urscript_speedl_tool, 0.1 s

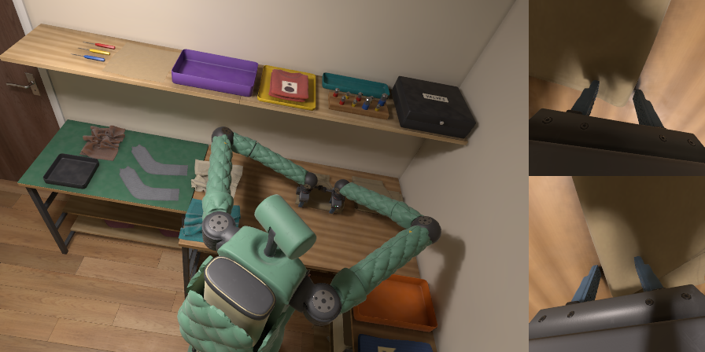R 613 1521 1218, 1 99 13, 10 -14 99, 57. L 435 1520 1243, 1 99 13, -10 13 -99, 57. Base. Camera 1547, 11 73 68, 99 -15 0

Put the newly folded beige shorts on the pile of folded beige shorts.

speedl(in_tool([-0.001, -0.008, 0.042, 0.00, 0.00, 0.00]), a=5) # right
rq_move(124) # right
speedl(in_tool([0.001, 0.007, 0.027, 0.00, 0.00, 0.00]), a=5) # left
rq_move(122) # left
set_base([0.000, 0.000, 0.00])
